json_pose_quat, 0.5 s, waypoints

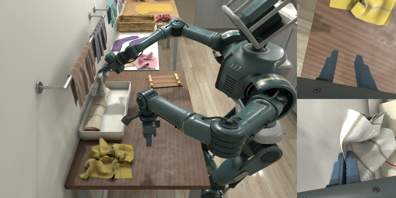R 731 -233 194, 84 0 -55, -55 0 -84, 3. L 472 226 143, 0 1 -100, 14 -99 -1, 32. Base. Camera 459 842 819, 1 -80 -61, -100 0 -2
{"right": {"position": [0.731, -0.233, 0.194], "rotation": [0.336, -0.622, 0.621, -0.338], "gripper": 0.003}, "left": {"position": [0.472, 0.226, 0.143], "rotation": [0.003, -0.997, -0.071, -0.002], "gripper": 0.032}, "base": [0.000, 0.000, 0.000]}

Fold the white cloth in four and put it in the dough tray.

{"right": {"rotation": [0.337, -0.622, 0.621, -0.339], "gripper": 0.000}}
